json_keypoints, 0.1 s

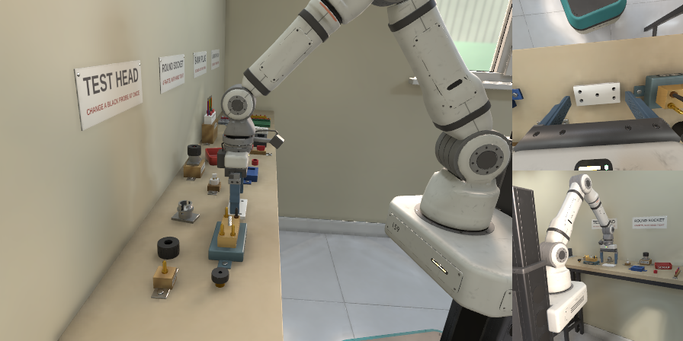R 551 -117 32, -1 0 -100, 23 97 0, 102. Base. Camera 668 615 378, -20 -92 -35, -98 19 5
{"arm": {"points": [552.9, -117.8, 152.1, 537.3, -176.7, 32.1, 565.3, -58.2, 32.2]}, "base": [0.0, 0.0, 0.000]}

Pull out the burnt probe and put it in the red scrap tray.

{"arm": {"points": [552.9, -116.8, 195.9, 541.9, -156.2, 75.9, 560.7, -76.6, 75.9]}, "base": [0.1, 0.0, 0.000]}
